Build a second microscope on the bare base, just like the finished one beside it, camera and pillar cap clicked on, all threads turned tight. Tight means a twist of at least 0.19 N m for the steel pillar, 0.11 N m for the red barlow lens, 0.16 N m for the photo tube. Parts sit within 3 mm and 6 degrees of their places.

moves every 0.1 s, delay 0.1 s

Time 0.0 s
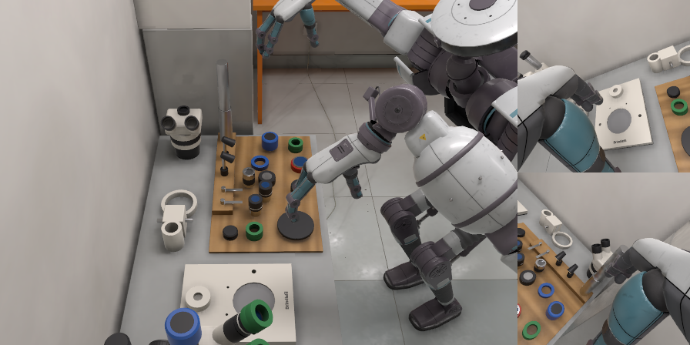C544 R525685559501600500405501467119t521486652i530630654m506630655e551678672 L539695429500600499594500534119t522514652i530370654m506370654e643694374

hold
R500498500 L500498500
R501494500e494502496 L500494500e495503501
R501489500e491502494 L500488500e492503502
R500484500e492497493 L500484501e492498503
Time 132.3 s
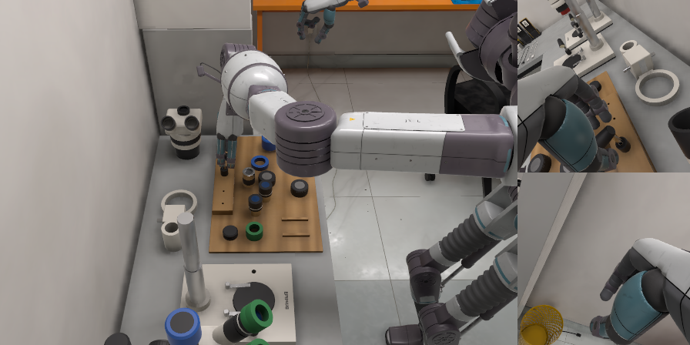C544 R547713622483599503403483516015t522533654i523583655m509555593e694665633 L483737509494600499499500600041t521473653i533412655m509412654e527662436

hold
hold
Lt500498500i500502500m500501500
Lt500495500i500505500m500505500
Li500505500
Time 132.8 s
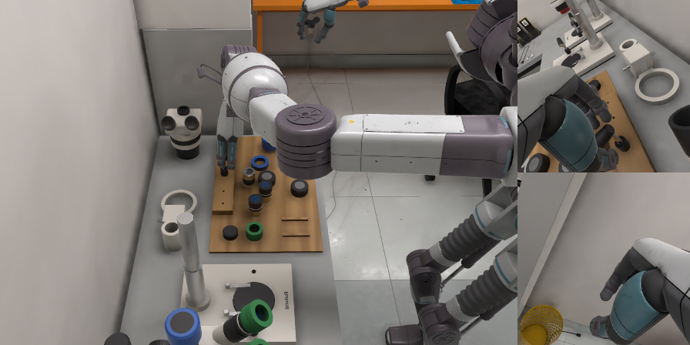C544 R547713622483599503403483516015t522533654i523583655m509555593e694665633 L483737509493600499499501600039t521472653i533413655m509412654e527661436

Lt500496500i500505500m500505500
Lt500497500i500505500m500505500
Lt500497500i500505500m500505500
Lt500497500i500506500m500505500
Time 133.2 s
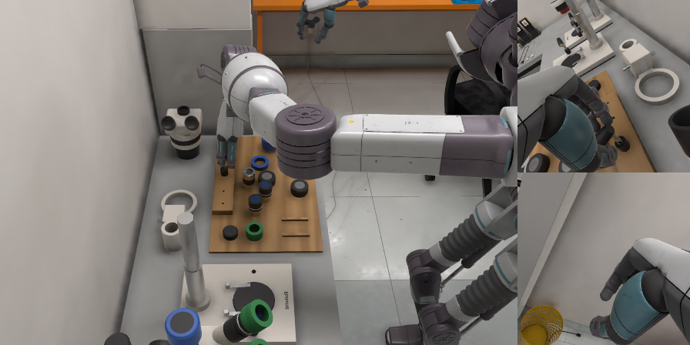C544 R547713622483599503403483516015t522533654i523583655m509555593e694665633 L483737509493600499499501600028t521467653i533420655m509419654e527661436

Lt500496500i500506500m500505500
Lt500496500i500506500m500505500
Lt500496500i500506500m500505500
Lt500501500i500506500m501500500
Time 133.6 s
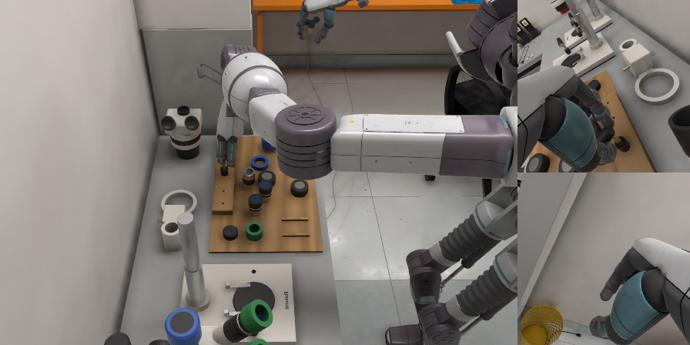C544 R547713622483599503403483516015t522533654i523583655m509555593e694665633 L483737509493600499499501600018t522464653i533426655m509424655e527661436

Lt500496499i500503499m500502499
Lt501484496i499507497m499507497
Lt503473491i498510495m499512495
Lt503471490i497512495m499513494
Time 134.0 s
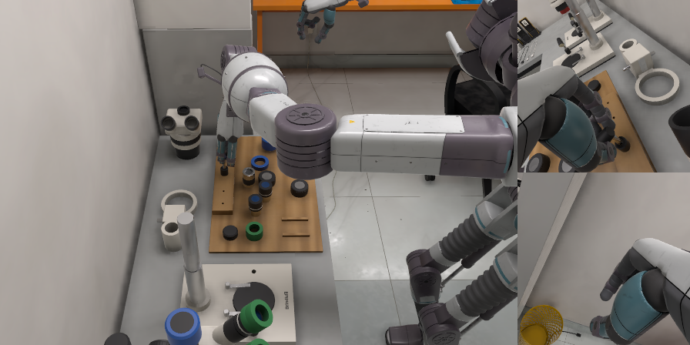C544 R547713622483599503403483516015t522533654i523583655m509555593e694665633 L483737509493600499499501600015t521462653i534429655m509426654e527662436

Lt503471490i497514495m499514494
hold
hold
Lt503473490
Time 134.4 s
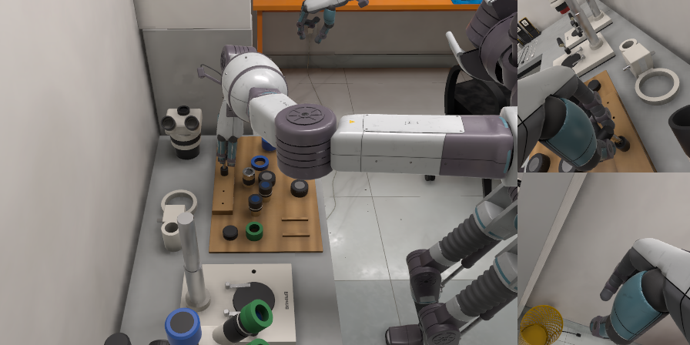C544 R547713622483599503403483516015t522533654i523583655m509555593e694665633 L483737509494600499499501600013t522461653i533429655m509426654e527662436

L500499500
L500494500
L500488500500501500500
L500484498500503500500
L501484495500506500500
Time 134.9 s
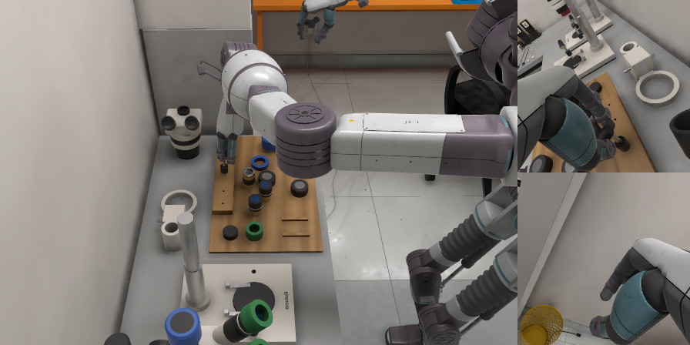C544 R547713622483599503403483516015t522533654i523583655m509555593e694665633 L483733509494600499500501600013t522460653i533429655m509426654e527659435

L503486484500512500500e496477475
L505488471500520499500e496463459
L506489455501526499500e497460441
L509491445501530499500e502467427
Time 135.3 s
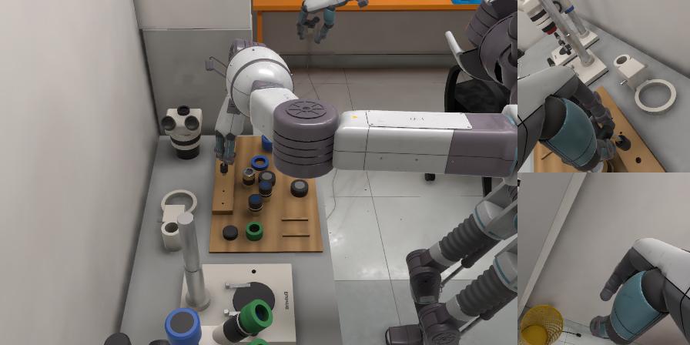C544 R546713622483598503403483516015t522533654i523583655m509555593e694665633 L484728499494600501526500597013t522460653i533429655m509425654e525647420

L511493440500531498500e507474421
L510491442500532499500e514475420
L511492444500531499500e520486417
L511491445501531499500
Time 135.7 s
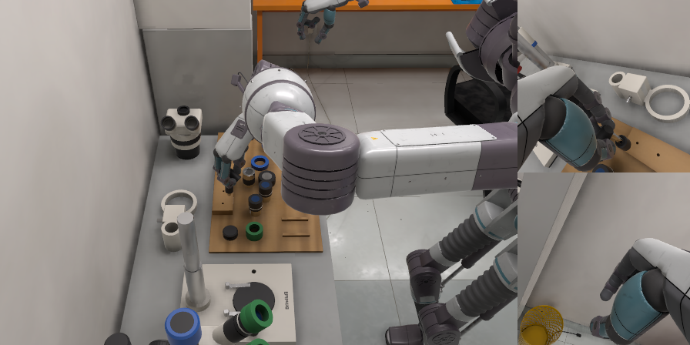C544 R546713622483598503403483516015t522533654i523583655m509555593e694665633 L489725475495600504566500575013t522460653i533429655m509425654e530637387

L513494443500530498500
L513494442500530499500e541488417
L513496441500530499500e549490418
L514498442501530499500e557495420
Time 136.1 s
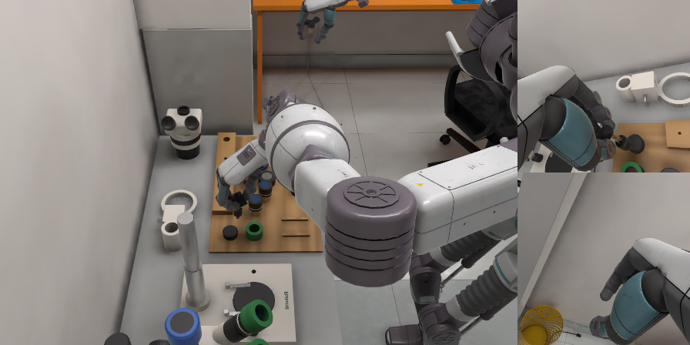C544 R547713622483599503403483516015t522533654i523583655m509555593e694665633 L494723451499600504592500540013t522460653i533429655m509425654e547634353

L514503443501529499500e561502427
L513509446500527500500e561507436
L510517458500522500500e549511453
L506519472501516499500e534510470
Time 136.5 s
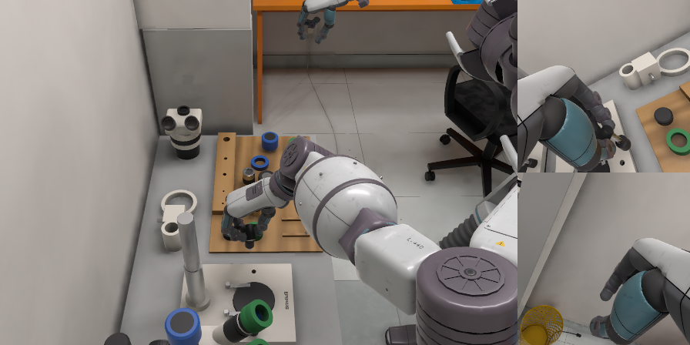C544 R547712621483598503403483516015t522533654i523583655m509555593e694665633 L500726430500600504600500502013t522460653i533429655m509425654e570636327

L503521486500509499500e515510487
L500517495e504509496
L499511500e498505501
L499504501
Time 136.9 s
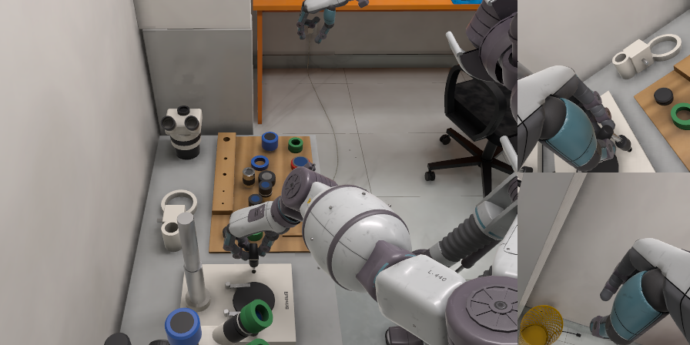C544 R546713622483599503403483516015t522533654i523583655m509555593e694665633 L501733426501600503600499494013t522460653i533429655m509425654e574639324

hold
hold
hold
hold
L500501500499500500500
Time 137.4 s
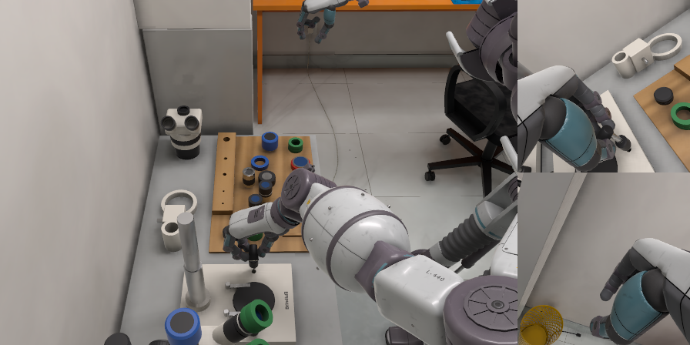C544 R547713622483599503403483516015t522533654i523583655m509555593e694665633 L501733426501600503600499494013t522460653i533429655m509425654e573639324

L500501500498501500500
L500502500497501500500
L500502500
hold
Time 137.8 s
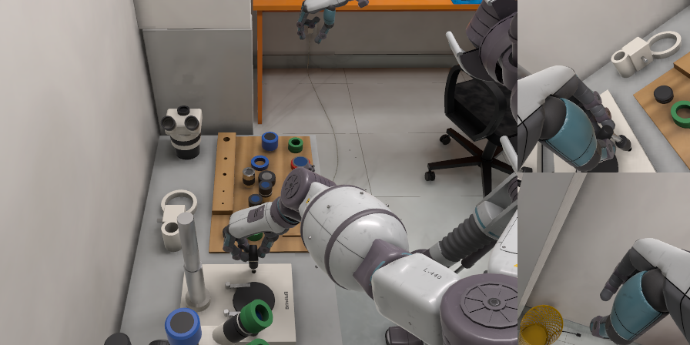C544 R547713622483599503403483516015t522533654i523583655m509555593e694665633 L501734426501600500600499494013t522460653i533429655m509425654e572639325

Lt502474491m499515493
hold
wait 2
L500501500
L500502500
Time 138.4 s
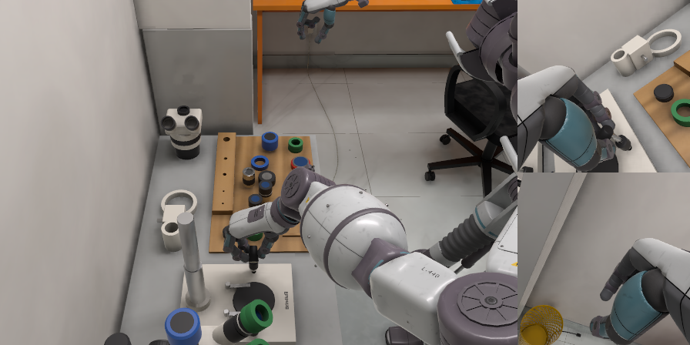C544 R547713622483599503403483516015t522533654i523583655m509555593e694665633 L501734426501600500600499494013t522460653i533429655m508426654e572639325

L500504500
L500504500
L500505500
L500504500
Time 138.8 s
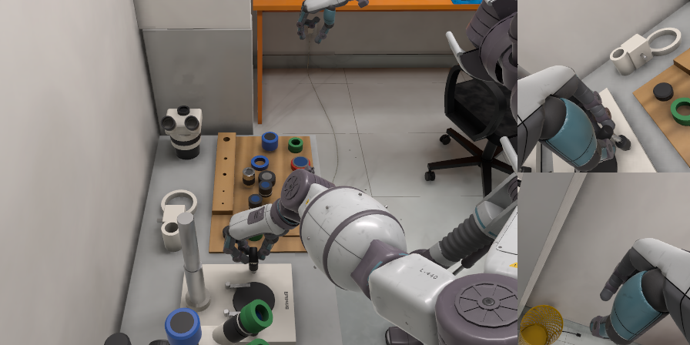C544 R547713622483599503403483516015t522533654i523583655m509555593e694665633 L501736426501600500600499494013t522460653i533429655m508426654e572640325

hold
L500501500
hold
hold
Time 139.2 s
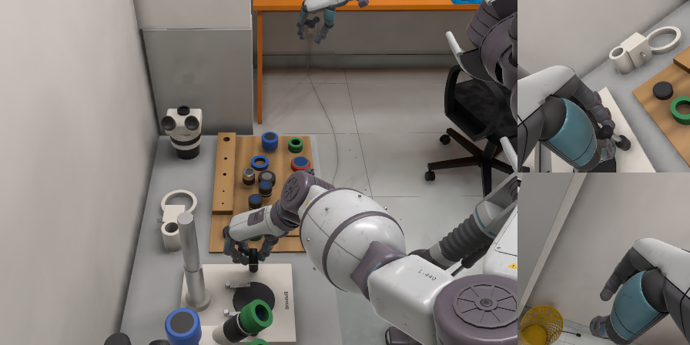C544 R547713622483599503403483516015t522533654i523583655m509555593e694665633 L501736426501600500600499494013t522460653i533429655m508426654e572640325

hold
hold
L500499500
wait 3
L500502500
L500505500
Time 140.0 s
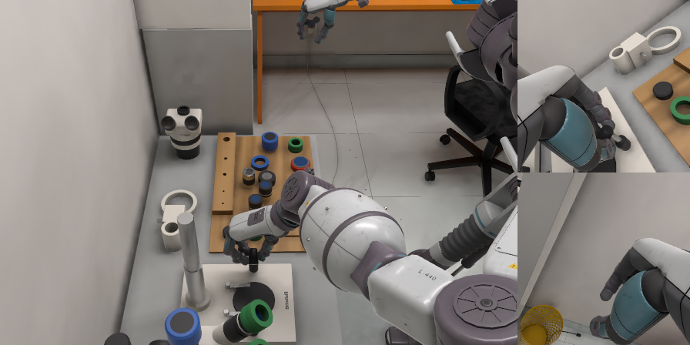C544 R547713622483599503403483516015t522533654i523583655m509555593e694665633 L501736426501600500600499494013t522460653i533429655m508426654e572641325

L500506500
L500505500
L500503500
hold
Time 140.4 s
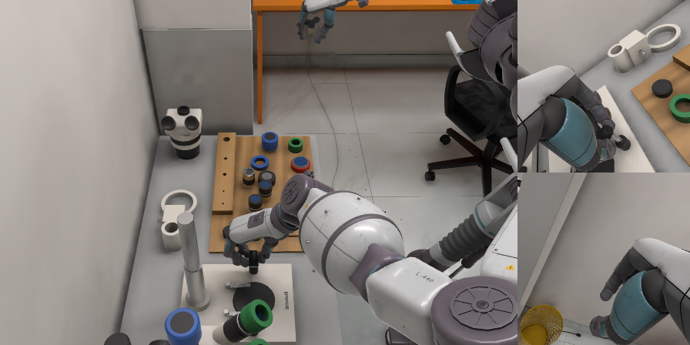C544 R547713622483599503403483516015t522533654i523583655m509555593e694665633 L501739426501600500600499494013t522460653i533429655m508426654e571642325

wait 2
Lt500480494i498511496m500511495
Lt500493499i499504499m500504499
L500501500t500501500i500499500m500499500
hold
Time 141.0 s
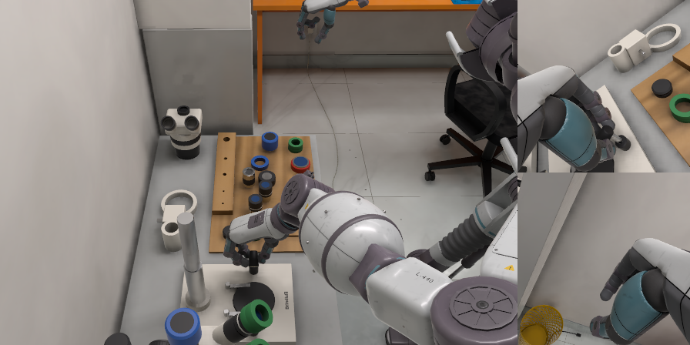C544 R547713622483599503403483516015t522533654i523583655m509555593e694665633 L501738426501600500600499494014t521462653i533429655m509425655e571642325

Li500499500m500499500
Lt500500499i500499500m500499500
Lt500502500i500497500m500497500
Lt500506500i500491500m500493500
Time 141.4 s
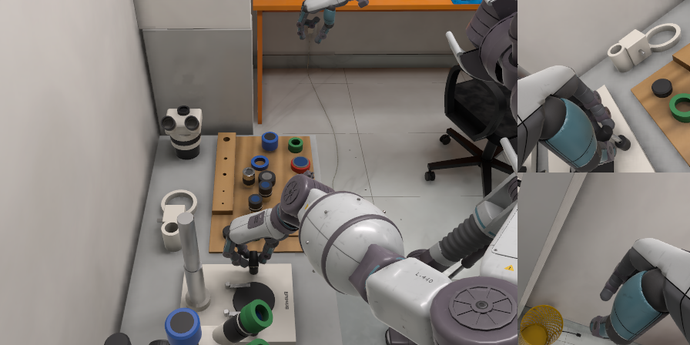C544 R547713622483599503403483516015t522533654i523583655m509555593e694665633 L501739426501600500600499494018t521463653i533427655m509423655e571642325

Lt500510500i500487499m500489499
Lt500510501i500487500m500490500
Lt500505500i500492500m500494500
Lt500501500
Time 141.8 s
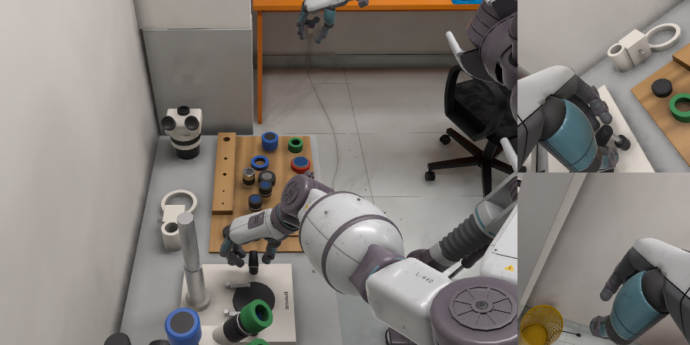C544 R547713622483599503403483516015t522533654i523583655m509555593e694665633 L501739426501600500600499494041t521473653i533413655m509412654e571642325

Lt500499500
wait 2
L500493500e500493501
L500487500
L499483500
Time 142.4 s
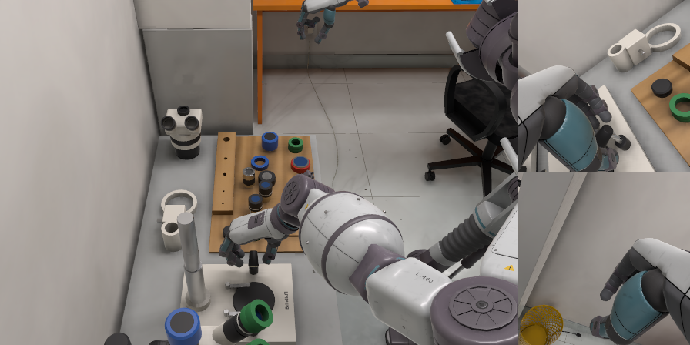C544 R546713622483599503403483516015t522533654i523583655m509555593e694665633 L501737426501600500600499494041t521472653i533412655m509411654e571640325

L500486500
L500491500
hold
L500500500
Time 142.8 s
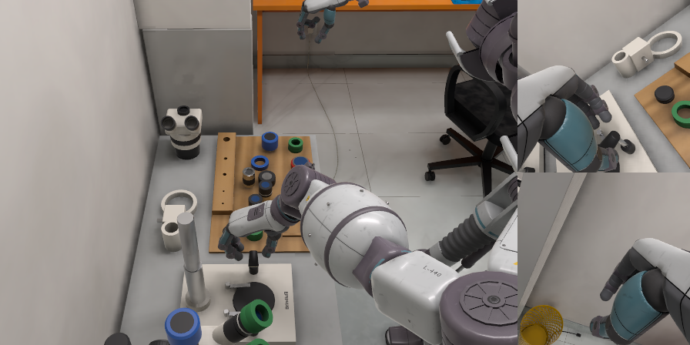C544 R547713622483599503403483516015t522533654i523583655m509555593e694665633 L501732426501600500600499494041t521472653i533412655m509411654e572638325

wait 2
Lt500504501i500494501m500505498
Lt499517502i496480502m499520484
Lt500531501i495469501m499532462
Lt500535498i491469498m500528451
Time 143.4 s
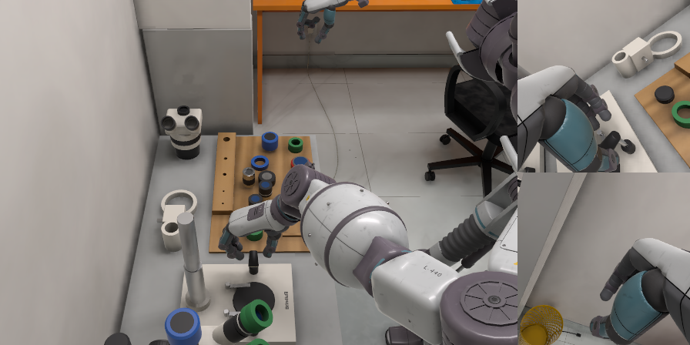C544 R547713622483599503403483516015t522533654i523583655m509555593e694665633 L501732426501600500600499494050t521482655i532399657m508425645e572638325

Lt501526496i493478496m501514461
Li494489497m501503476
hold
Li498499499m500500494
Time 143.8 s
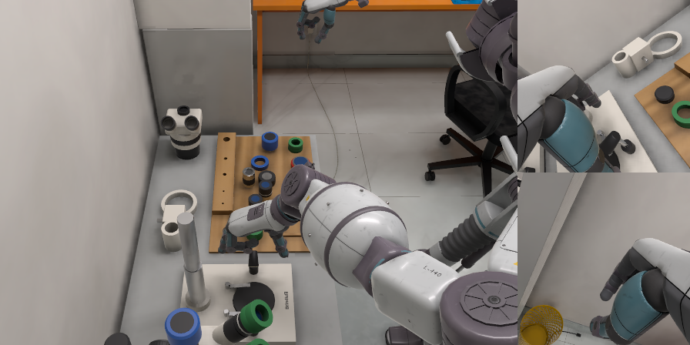C544 R547713622483599503403483516015t522533654i523583655m509555593e694665633 L501732426501600500600499494084t521513652i523371653m508446597e572638325

hold
hold
hold
hold
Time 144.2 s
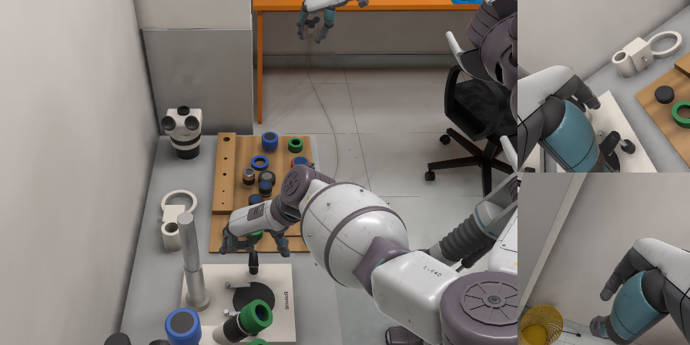C544 R547713622483599503403483516015t522533654i523583655m509555593e694665633 L501732426501600500600499494082t522514652i522376654m508446593e572638325

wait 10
L500497509t500495501i500501500
L500494520t500490502i500504500
L500495535503501499500t500487502i500506500e478496519
L501499547506502499500t500487501i500506499e474500522
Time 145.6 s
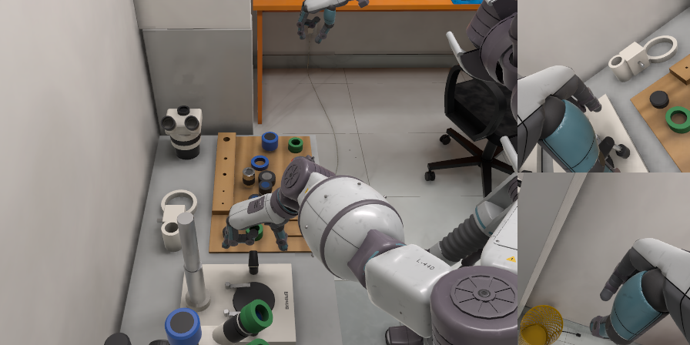C544 R547713621483599503403483516015t522533654i523583655m509555593e694665633 L501731434502600502600498493070t522505653i522385657m508446593e567638329

L500503555508503499500t500488500e471506526
L501508557510503499500t500490500i500502498e471512528
L500508557511503499500t499490500i499503499e473514528
L501510557511503499500t499496500i499507500e474519528
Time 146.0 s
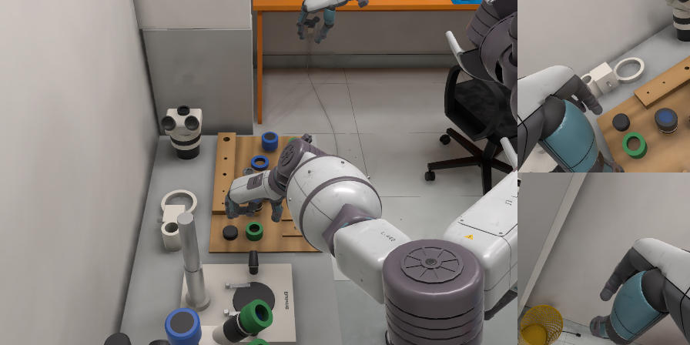C544 R547713622483599503403483516015t522533654i523583655m509555593e694665633 L501733458504599515599498489054t522492654i522389655m508446593e555641341

L501508558511503499500t500497500i500509500e476521528
L501508558512503499500t500498500i500502500e478522528
L501506558512504499500t500497500i500502500e480523528
L502507558512504499500t500499500e481526529
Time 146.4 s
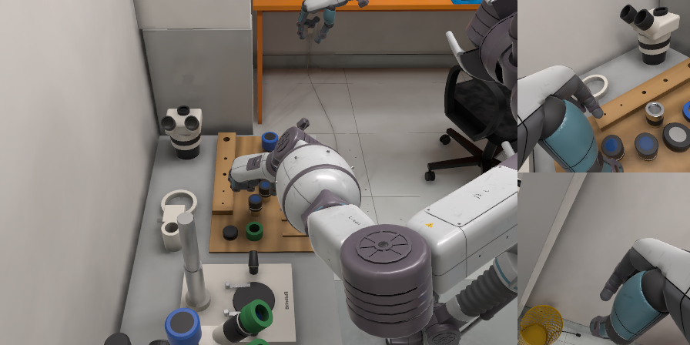C544 R547713622483599503403483516015t522533654i523583655m509555593e694665633 L501736482507595529599498484047t521488653i521395655m508446593e545649353

L502506558513503499500t501491499i501511499m500500498e483527529
L503506557513503499500t500499500i500500499m500499500e485529530
L503507556513503499500t500498500i500501500m500500501e487532530
L504509554512503499500t500503500i500496500m500500501e490534529
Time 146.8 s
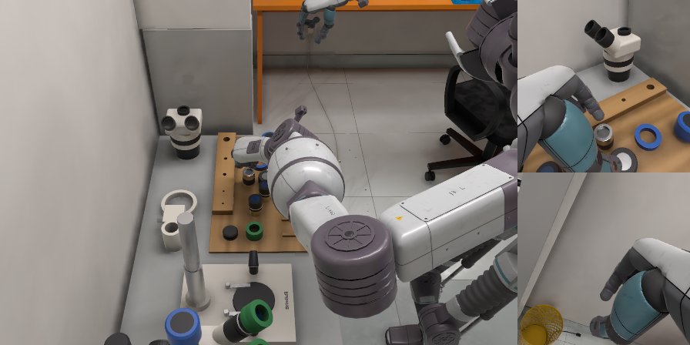C544 R547713622483599503403483516015t522533654i523583655m509555593e694665633 L502738507511589545598499479042t521484653i522398654m508445593e538660366

L504513545510503499500t500502500e494534525
L503516533508502500500e497531518
L501519517505501500500
L500519505
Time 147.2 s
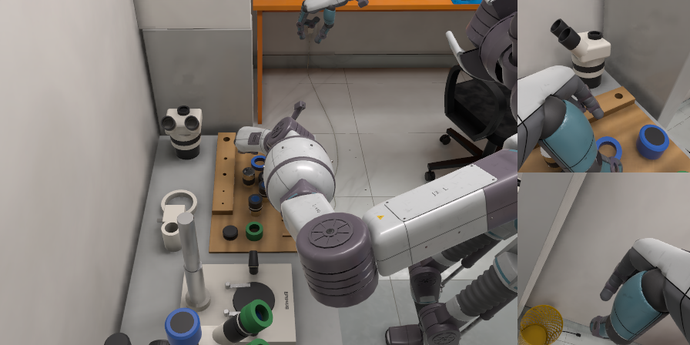C544 R547713622483599503403483516015t522533654i523583655m509555593e694665633 L504744522514584553597500475044t522486653i522398655m508446593e536672375

L499511500
hold
hold
hold
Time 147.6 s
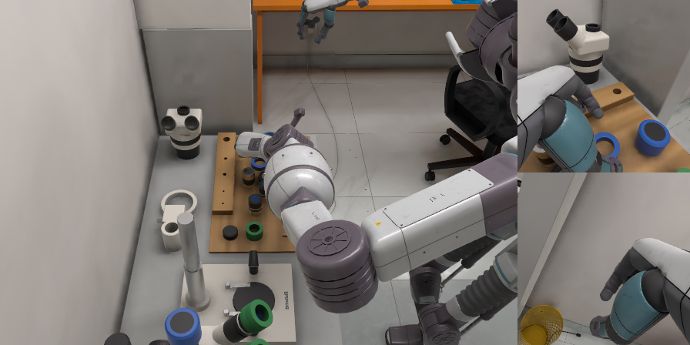C544 R547713622483599503403483516015t522533654i523583655m509555593e694665633 L504747522513583554597500475044t522486653i522398655m508446593e537675375

L500506500
L500512500
L500517500
L500516500e503511502
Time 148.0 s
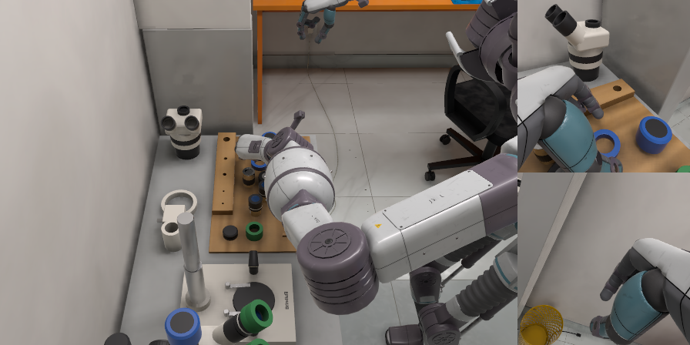C544 R547713622483599503403483516015t522533654i523583655m509555593e694665633 L504751522513583554597500475044t522486653i522398655m508446593e537678375

L500514500e502509502
L500510500e502506501
Le501505500
L500501500
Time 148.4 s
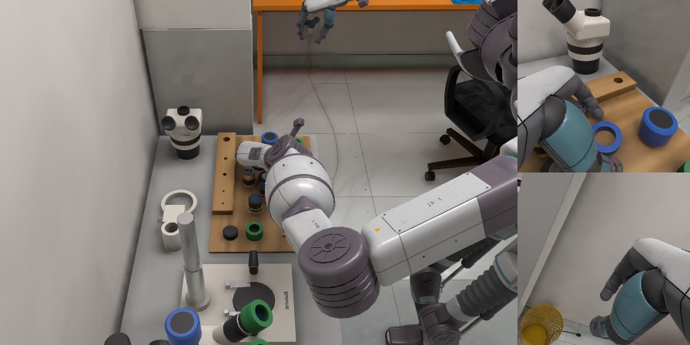C544 R547713622483599503403483516015t522533654i523583655m509555593e694665633 L504755522513583554597500475044t522486653i522398655m508446593e538680376

L500502500
Li499500500
Lt499498500i499502500
Lt499495500i499505500
hold
Li500505500
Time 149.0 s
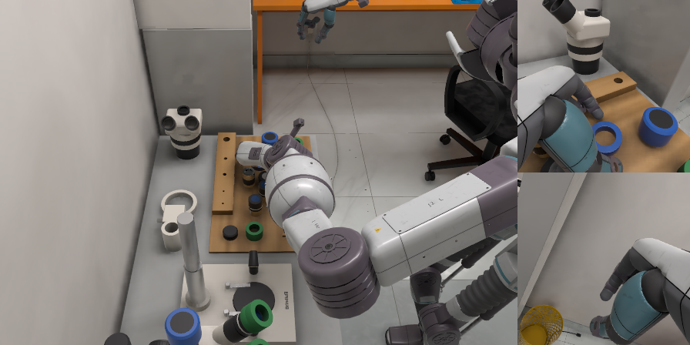C544 R547713622483599503403483516015t522533654i523583655m509555593e694665633 L504755522513583554597500475040t522484653i521400655m508446593e538681376

Lt499496500i500505500
Lt499496500i500505500
Li500505500
Lt499496500i500505500
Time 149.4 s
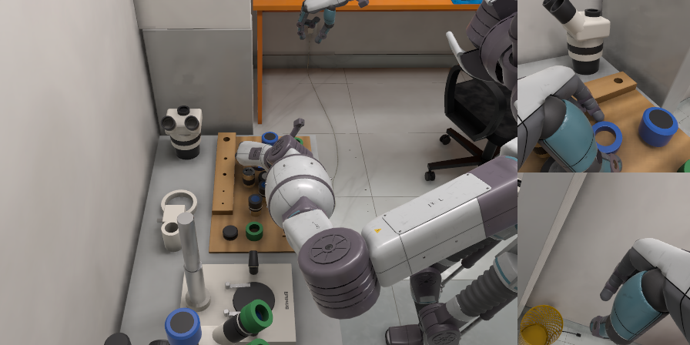C544 R547713622483599503403483516015t522533654i523583655m509555593e694665633 L504755522513583554597501475036t522481654i521404655m508446593e538681376

Lt499496500i500505500
Lt499496500i500505500
Lt499495500i501505500
Li501505500
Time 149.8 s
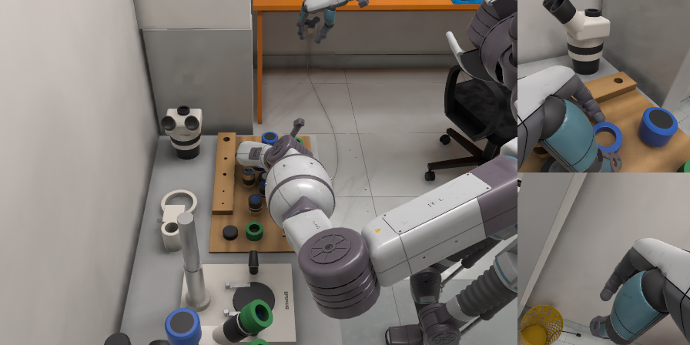C544 R547713622483599503403483516015t522533654i523583655m509555593e694665633 L504755522513583554597500475032t523479654i522408655m508446593e538681376

Lt499495500i500501500
L499502500500500501500t499494499i500506499m500500499
Lt499488498i501512498m500500496
Lt500482496i502517496
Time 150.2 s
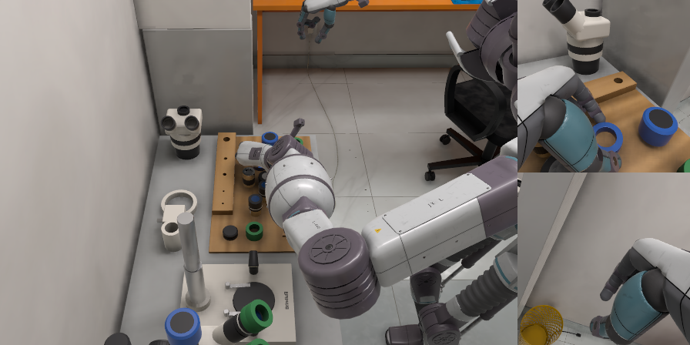C544 R547713622483599503403483516015t522533654i523583655m509555593e694665633 L504755522513583554597501475030t523478654i522410655m508446592e538681376

Li502516497m500500496
Lt499481497i502517497m500500496
Lt499482497i502516497m500500496
Lm500500496
hold
